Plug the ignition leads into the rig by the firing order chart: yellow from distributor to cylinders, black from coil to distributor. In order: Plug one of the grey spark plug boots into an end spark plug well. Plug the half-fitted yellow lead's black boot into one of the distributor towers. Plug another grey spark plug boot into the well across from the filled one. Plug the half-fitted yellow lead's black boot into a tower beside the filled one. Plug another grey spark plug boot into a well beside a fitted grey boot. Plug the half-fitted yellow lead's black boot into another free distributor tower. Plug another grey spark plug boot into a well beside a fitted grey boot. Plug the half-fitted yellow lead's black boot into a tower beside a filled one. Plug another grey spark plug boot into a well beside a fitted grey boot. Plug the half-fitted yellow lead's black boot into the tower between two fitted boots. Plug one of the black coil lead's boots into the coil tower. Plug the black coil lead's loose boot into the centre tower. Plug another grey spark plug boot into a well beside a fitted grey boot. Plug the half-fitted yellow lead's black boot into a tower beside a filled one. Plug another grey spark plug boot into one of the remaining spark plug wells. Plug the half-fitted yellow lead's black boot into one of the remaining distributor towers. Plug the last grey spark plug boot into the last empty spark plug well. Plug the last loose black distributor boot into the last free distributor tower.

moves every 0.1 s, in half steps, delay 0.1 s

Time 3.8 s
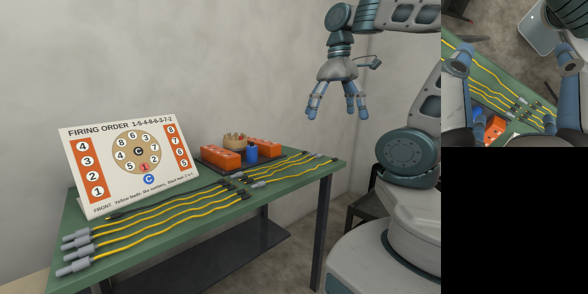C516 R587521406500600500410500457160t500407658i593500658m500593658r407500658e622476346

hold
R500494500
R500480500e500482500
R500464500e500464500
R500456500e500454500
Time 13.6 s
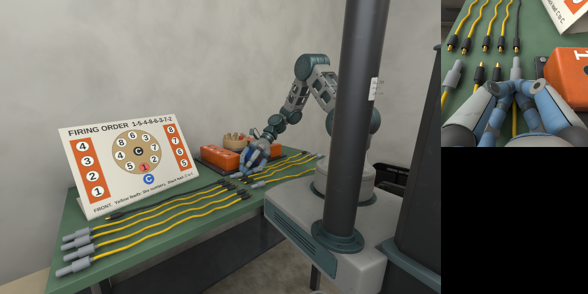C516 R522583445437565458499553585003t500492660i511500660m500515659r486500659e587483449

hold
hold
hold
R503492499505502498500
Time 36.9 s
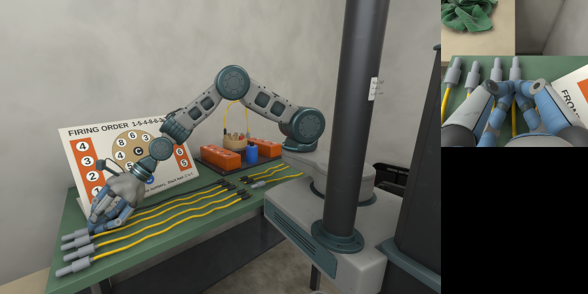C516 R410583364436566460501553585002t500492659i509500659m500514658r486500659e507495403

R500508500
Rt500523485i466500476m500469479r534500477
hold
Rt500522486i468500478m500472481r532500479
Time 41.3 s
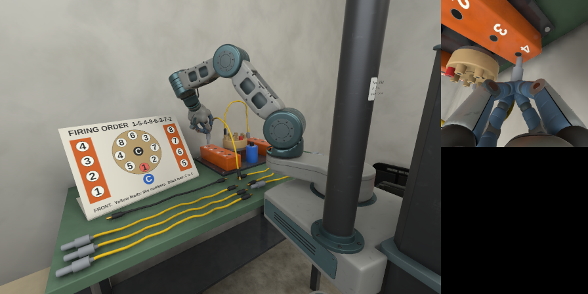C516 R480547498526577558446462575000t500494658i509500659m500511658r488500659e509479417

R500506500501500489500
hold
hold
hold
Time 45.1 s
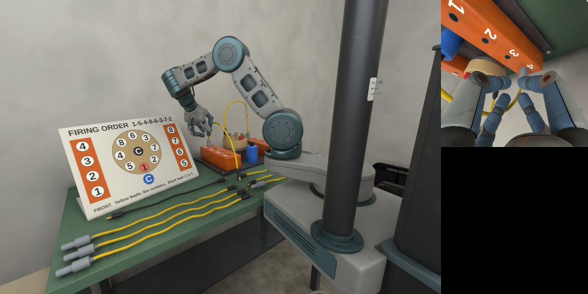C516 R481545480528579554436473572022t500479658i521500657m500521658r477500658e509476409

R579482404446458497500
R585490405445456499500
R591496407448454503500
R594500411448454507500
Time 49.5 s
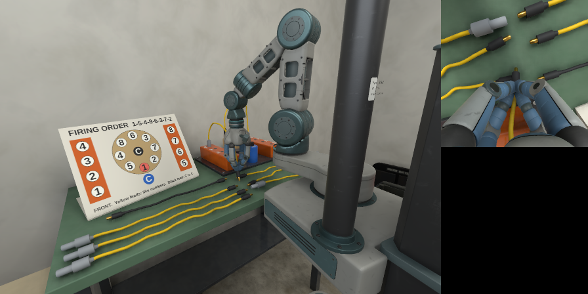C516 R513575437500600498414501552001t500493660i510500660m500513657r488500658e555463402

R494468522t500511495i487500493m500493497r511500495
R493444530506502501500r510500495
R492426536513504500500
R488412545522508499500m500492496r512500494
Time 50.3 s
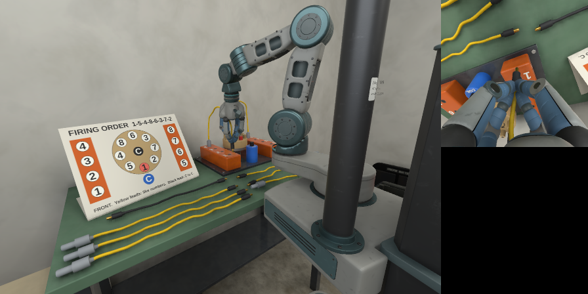C516 R509547456501597523419487557002t500492660i511500660m500514658r487500659e562464397

R483452609537510501500
R489468616535510501500
R490482617532508502500
R493496607528506502500
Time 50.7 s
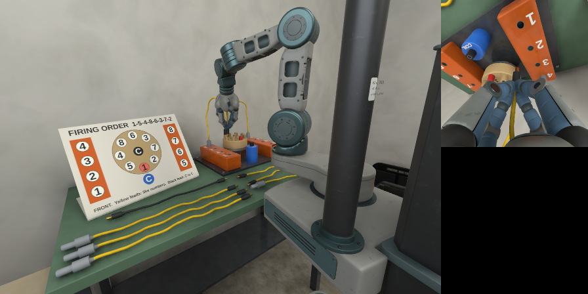C516 R506538476502590543422474557002t500493660i511500660m500514658r487500659e555463401

R496506591523504502500
R499510570516502503500
R501510551
R503506528t500512493i484500492m500490495r513500493
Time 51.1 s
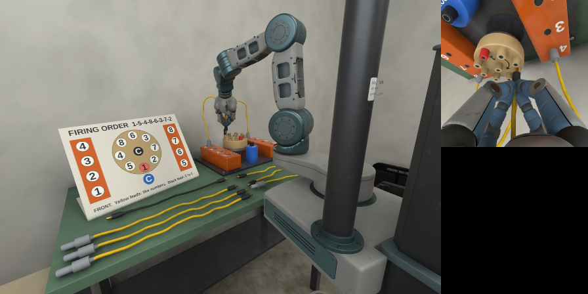C516 R505538497502582557425464555002t500493660i511500660m500514658r487500659e548464409

Rt500513493i483500491m500489495r514500493
Rt500514492i482500490m500488494r515500492
Rt500515492i481500489m500487493r517500491
Ri479500488m500486492r518500490
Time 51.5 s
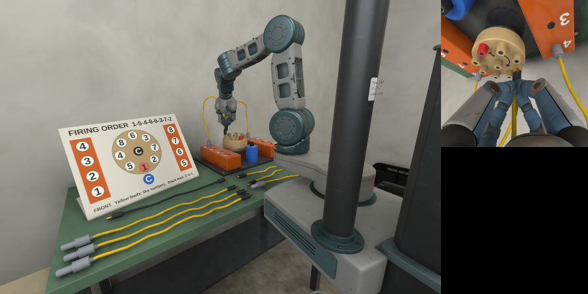C516 R506538499502582557425463555002t500493660i511500660m500514658r487500659e548464411

Rt500516491i478500487m500485491r519500489
R500500500t500513493i483500491m500489494r514500492
R499508502503500497500t500511494i486500493m500492496r511500494
R500514504505500494500
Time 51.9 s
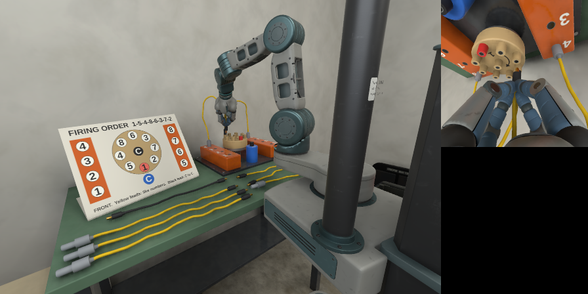C516 R506539499502582557425463555002t500493660i511500660m500514657r487500659e548464411

R499518506505500494500
R499516506504502495500t500512494i484500492m500490496r513500494
R501510503503500497500t500513493i483500491m500489495r514500493
R500504500501500498500t500514493i482500490m500488494r516500492
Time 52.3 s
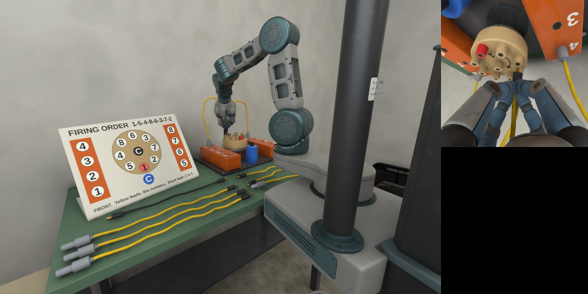C516 R506542500505580560424464554002t500493660i511500660m500514658r487500659e545464412

Rt500515492i480500489m500487493r517500491
Ri479500488m500486492r518500490
Rt500514492i481500489m500487493r516500491
Rt500511494i486500493m500492496r511500494
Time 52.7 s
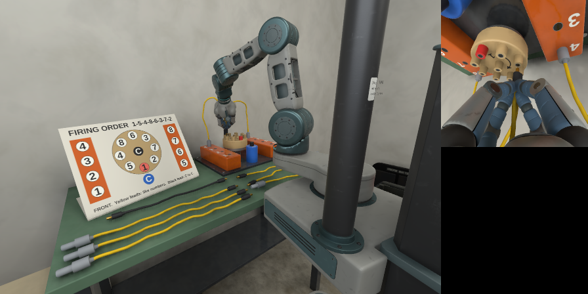C516 R506542500506580560423465554002t500493660i511500660m500514657r487500659e544464412

R500500500498500499500
R500498500491500500500r512500494
R501496498487500500500t500512493i484500491m500490495r513500493
R503496499485500500500t500513493i483500490m500489494r514500492
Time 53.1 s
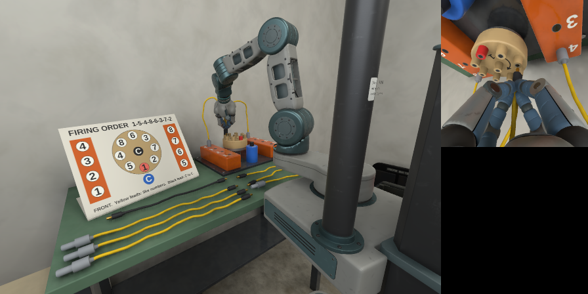C516 R506542500506582557423467555002t500493660i511500660m500514658r487500659e544465413

R501496498487500499500t500514493i481500490m500488494r516500492
Rt500515492i480500489m500487493r517500491
Rt500514493i481500490m500488494r516500492
Rt500511494i486500492m500492496r512500494
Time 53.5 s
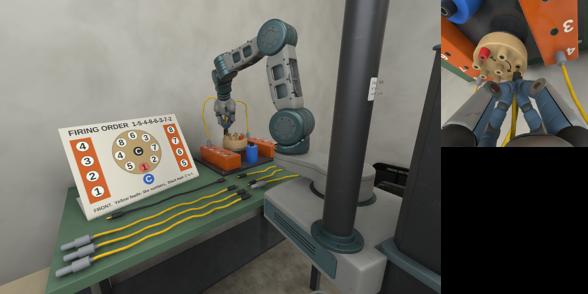C516 R506542500506586551423471557002t500493660i511500660m500514657r487500659e544465414

hold
R500502500i485500493
R501508498i484500492m500491496
R501514498499500502500t500512494i483500492m500490495r514500493
R500518500t500513493i482500490m500488494r515500492
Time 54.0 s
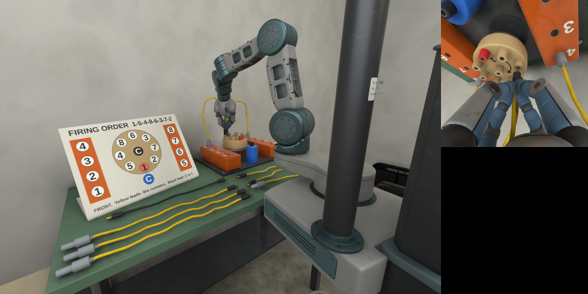C516 R506543499506586551423471557002t500493660i511500660m500514657r487500659e544465414

R500518500i484500491m500490495r513500493
R501524498t500511494i485500492m500492496r512500494
R501528498
R500530496
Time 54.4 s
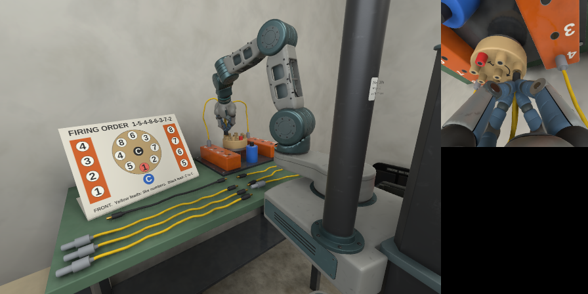C516 R506545499505585552424470557002t500493660i511500660m500514657r487500659e544465415

R499536497
R500534500
hold
R500526500
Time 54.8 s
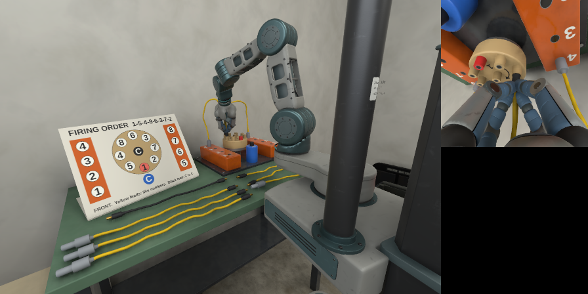C516 R506547499505585553424469557002t500493660i511500660m500515657r486500659e543465415

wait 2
R500512500496500498500t500509495i487500493m500492497r511500495
R500502500500500500500t500501497i495500496m500497499r504500497
R500502500t500491498i505500497m500503500r497500498
Rt500485500i509500498m500506500r494500499
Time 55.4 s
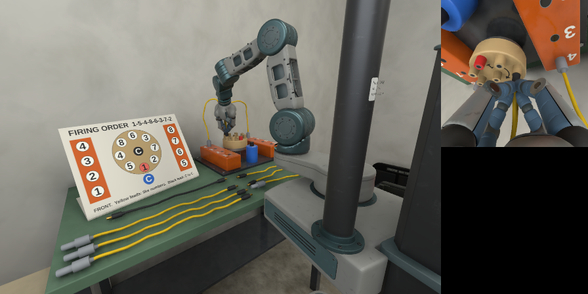C516 R506547499505584553424468557003t500492660i512500660m500515657r486500659e544465414

Rt500489499i508500498r494500499
R500498500m500504500r495500499
R501480489m500502500
R497464477r499500500
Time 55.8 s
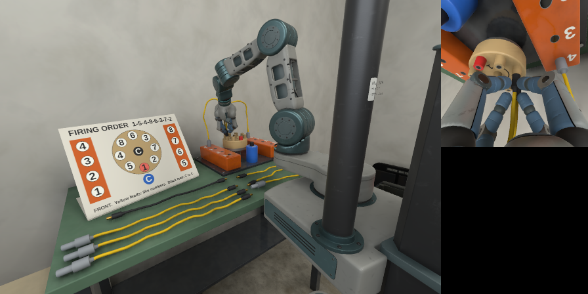C516 R506547499505585553424469557021t500480658i520500657m500520657r480500658e544465414

R492456459m500499500r501500500
R483458446499500502500m500499500
R465482422495504506500
R449508404489508515500
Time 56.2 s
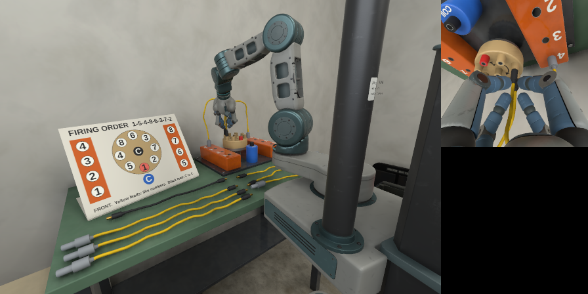C516 R504539491504585553424468557022t500480658i520500657m500521657r479500657e547464408

R439522393483514523500
R436526389477518531500
R435526389473520534500
R433526388469522534500
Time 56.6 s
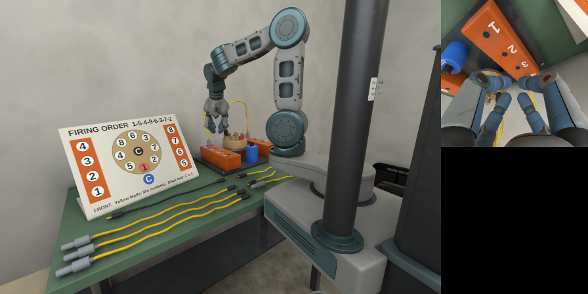C516 R492542469494590544435464567021t500480658i520500657m500520657r479500657e549463400

R433526388467522533500
R435526389465522532500
R434526390464522530500
R432528390462522529500
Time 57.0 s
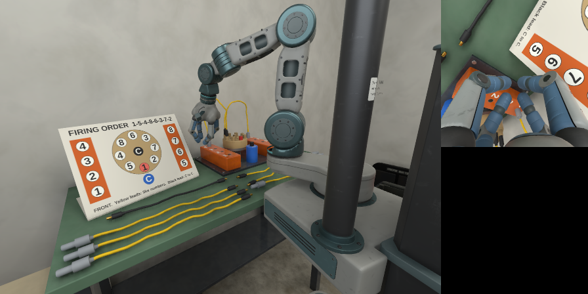C516 R477547445478594526456467583021t500480658i520500657m500520657r480500657e552463396

R432530390461522528500
R432528390460520526500
R433528392458520525500
R431530391459520523500
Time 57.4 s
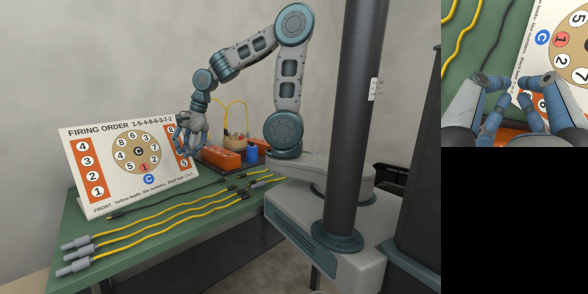C516 R463553421463593506475484595021t500480658i520500657m500520657r480500657e548463394

R430530393458520520500
R431532391454520519500
R432534394452520518500
R431534396453518516500
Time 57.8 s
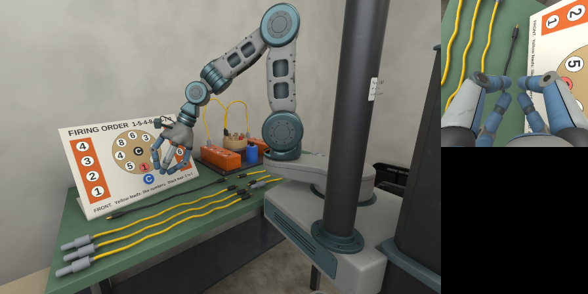C516 R448559398450585485490511599021t500480658i520500657m500520657r480500657e538463394

R430536398454516514500
R430538399455516512500
R436536409463512509500
R443534423475508506500
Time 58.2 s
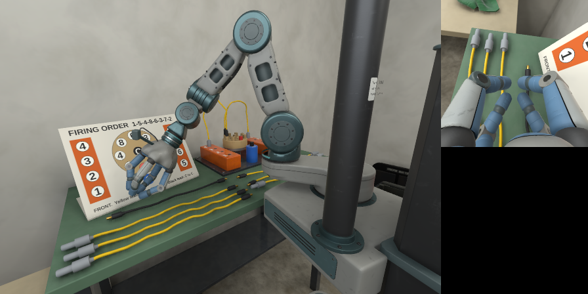C516 R433567375440573466500542591021t500480658i520500657m500520657r480500657e519467394

R456528442487504505500
R467522461494502504500
R482512481
hold
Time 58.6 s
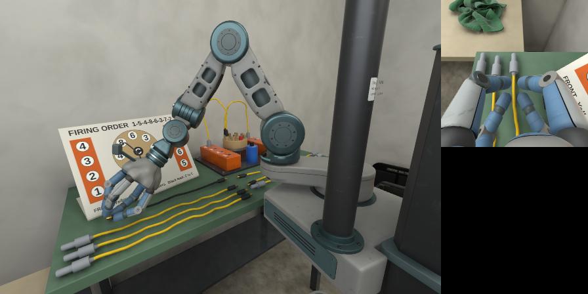C516 R423573362437566460502553585021t500480658i520500657m500520657r480500657e506473391

hold
hold
R500500500
R495506497t500498500i502500500m500502500r498500500
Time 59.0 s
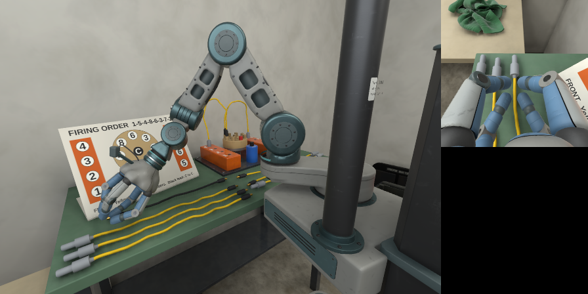C516 R423573361436566460502553585021t500480658i520500657m500520657r480500657e505473390

R486516492
R477526487
R473530483
R474528484
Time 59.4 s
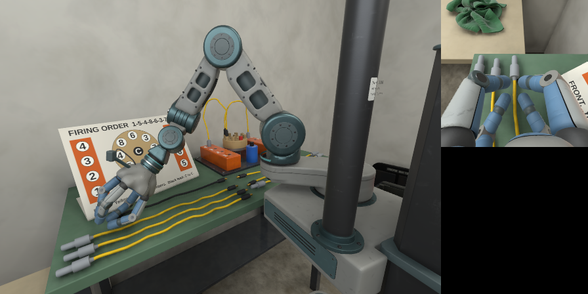C516 R420576360436566460502553585025t500478658i522500657m500522657r478500657e501475389

R475526487
R483518490t500505500i495500500m500495500r504500500
R492510494
Rt500505500m500495500r504500500
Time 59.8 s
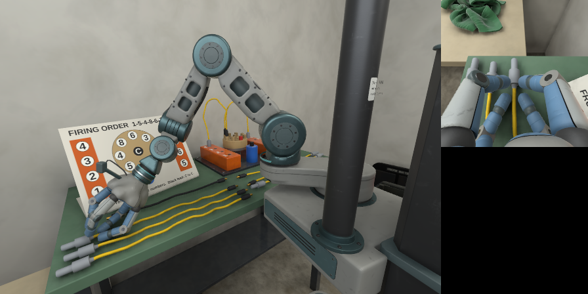C516 R415582357436566460501553585024t500478658i522500657m500522657r478500657e495480387

Rt500506500i495500500m500495500r505500500
Rt500505500i495500500m500495500
Rt500506500i495500500m500495500r505500500
Rt500506500i495500500m500494499r506500500
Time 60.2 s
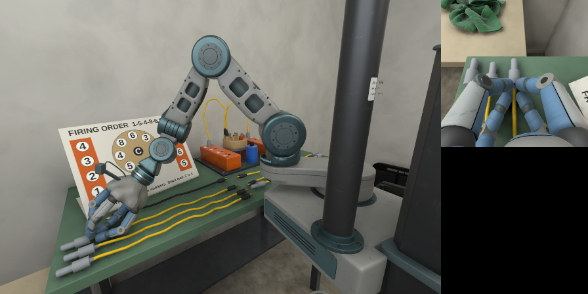C516 R415582356436566460502553585013t500485658i517500657m500517658r482500658e495480387

Rt500506500i495500500m500493499r507500499
Rt500506500i495500500m500492499r508500499
Rt500507499i494500499m500491498r503500498
Rt500508499i493500499m500495498
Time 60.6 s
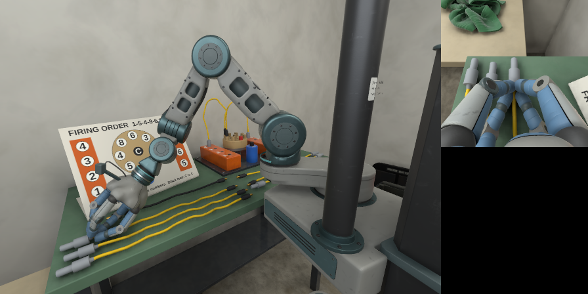C516 R415582356436566460502553585005t500491659i512500659m500515660r484500660e495480387

R500502500i492500498
R500504500i491500498r503500498
R501506503m500494497r504500498
R501508503t500515491i481500489m500481490r517500491
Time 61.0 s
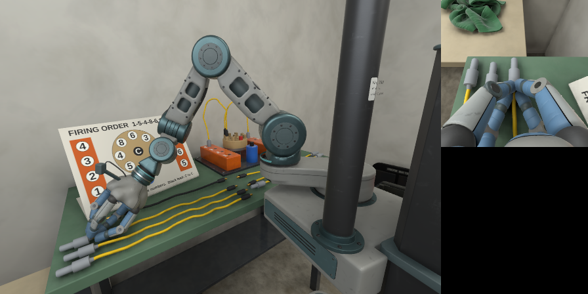C516 R415582356436566460501553585003t500492661i512500660m500515660r483500659e494480387

Rt500527482i464500474m500464476r534500478
R502510501t500537470i451500454m500451457r547500460
R500506500t500537470i451500453m500452456r546500459
Rt500533475i455500461m500456464r542500466
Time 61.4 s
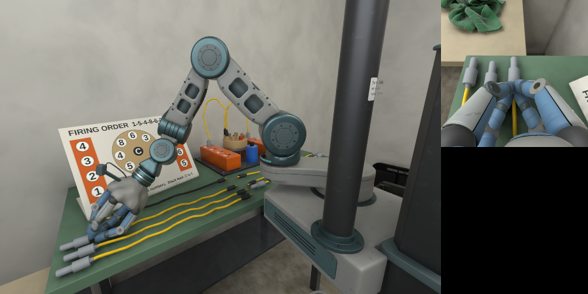C516 R415583357436566460501553585000t500494660i510500660m500512659r486500658e494481388

R500506500t500530479i459500467m500461470r538500472
Rt500527482i464500473m500465475r533500477
Rt500523485i469500478m500470480r528500482
R504494502t500519488i474500483m500475485r523500486
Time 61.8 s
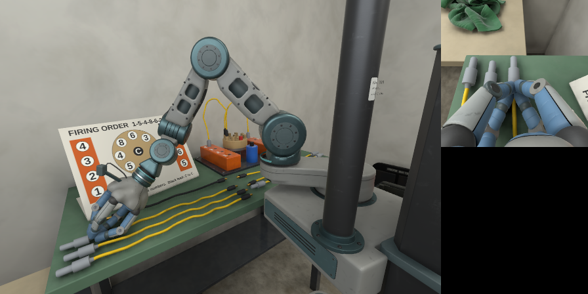C516 R415583357436565460501553585000t500494659i510500660m500512659r486500658e494481388

R506472505503502497500t500515492i480500488m500481490r517500491
R514444513506502496500t500514492i481500489m500482491r516500492
R521416521512504499500t500515492i480500488m500481490r517500491
R531404538519506498500t500516491i478500487m500480489r518500490
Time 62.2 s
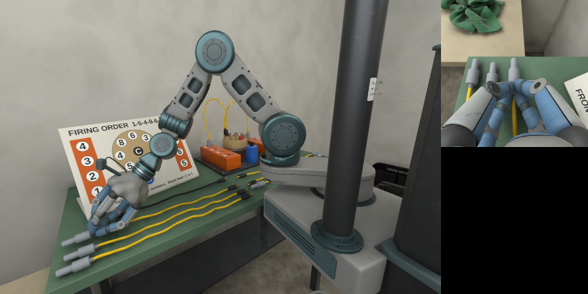C516 R416578358437567462503551586000t500494660i511500660m500512659r486500658e499477387

R543400555529510494500t500517490i477500486m500479487r519500489
R553406571537514491500i476500485m500477486r521500488
R561418583541518488500t500518489i475500484m500476486r522500487
R562434595542520486500t500519489i474500484m500475485r523500487
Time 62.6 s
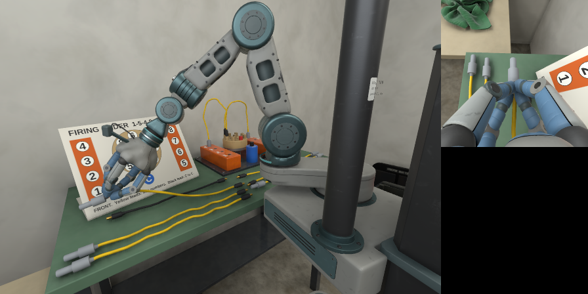C516 R425558369437575480510534594000t500494660i511500660m500512659r486500658e523465382

R564446600543522482500t500520488i473500483m500474484r524500486
R564456604546522477500i471500482m500473483r525500485
R564464604546524471500t500521487i470500481m500472482r526500484
R564472609546524466500t500522486i469500479m500471481r527500483
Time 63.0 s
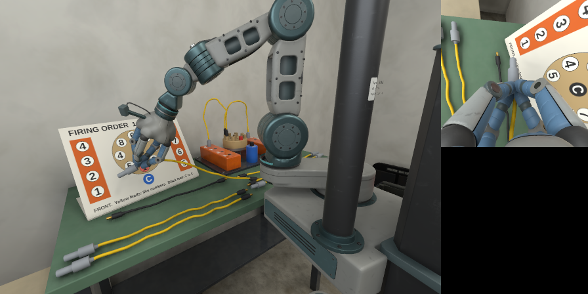C516 R438546391446583513526502596000t500494660i511500660m500512659r486500658e540463378

R564480611544522461500t500523485i468500478m500470480r528500482
R562486614541520455500i467500477m500469479r529500481
R561490616539516449500t500524484i466500476m500468478r530500480
R561494616533508443500t500525484i465500475m500467477r531500479
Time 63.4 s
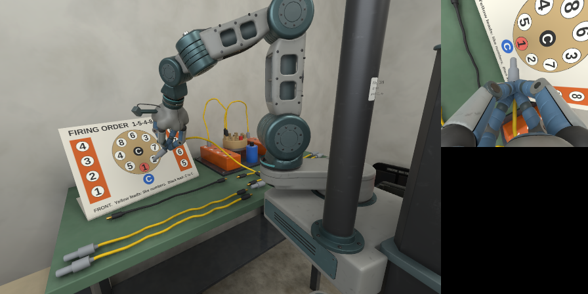C516 R453541415473585545536465587000t500494659i511500660m500512659r486500658e535463375

R563498617526498439500t500525483i464500474m500466476r532500478
R563502617519486438500t500526482i464500473m500465475r533500477
R562506614511472441500t500527482i463500472m500464474r534500476
R557506605505462447500t500527481i462500471m500463473r535500475
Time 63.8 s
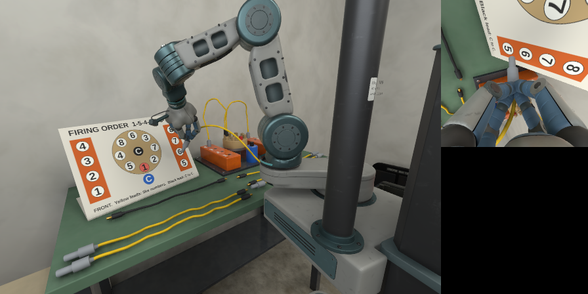C516 R466541439506579561514439578000t500494659i511500660m500512659r486500658e520466379

R556508598498456451500t500528481i461500470m500462472r536500474
R552508592494452455500t500529480i460500469m500461471r536500473
R550510591491450458500t500529479i459500467m500461469r537500471
R549512591487454466500t500530478i458500466m500460468r538500470
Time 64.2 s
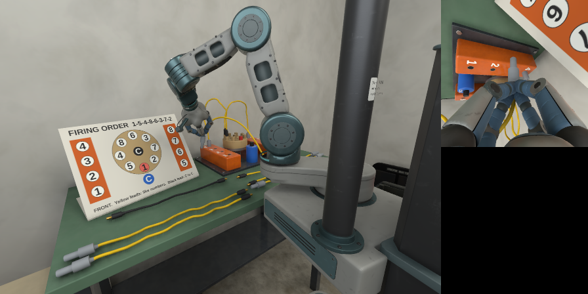C516 R478542461515575564468442575000t500494659i510500660m500512659r486500658e521466389

R544514591488460473500i458500465m500459467r539500470
R536516580490472482500t500531477i457500464m500458466r540500469
R526514563495486491500t500532476i456500463m500457465r541500467
R513510539497494497500i455500461m500457463r541500466
